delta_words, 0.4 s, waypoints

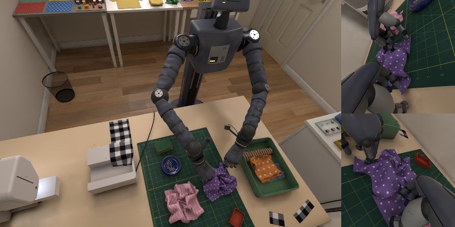R 253 910 268, 5 100 5, 70 0 -71, 19, tips 15 23 124, 15 70 125, 6 43 74, -10 40 66, -21 39 59. L 392 910 326, 11 97 -20, 69 7 72, 19, tips 15 -23 124, 15 -70 126, 6 -43 74, -10 -40 66, -21 -40 59. Base. Camera 1677, 6 81 58, 100 -8 0

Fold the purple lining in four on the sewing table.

R down 5t500500500i500499500m500500500r500500499l499500500 L right 1 down 3 near 1 open 1t500501500i500501499m500500500r500500500l500500499 B500500500
